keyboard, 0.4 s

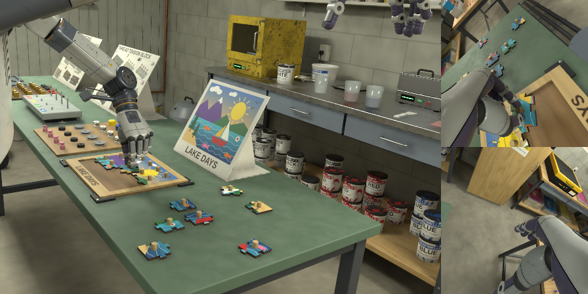R 206 9 629, 0 100 0, 97 0 26, 96, tips 15 -12 123, 21 106 124, 4 106 125, -13 107 122, -28 104 102. L -210 414 1088, 1 100 -1, -58 1 82, 2, tips 15 -33 124, 16 -56 126, 6 -44 67, -10 -41 59, -22 -41 54. Camera 478, 2 31 95, 100 -7 0

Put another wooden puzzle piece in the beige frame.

L> a37 f17 w59 q16 x2
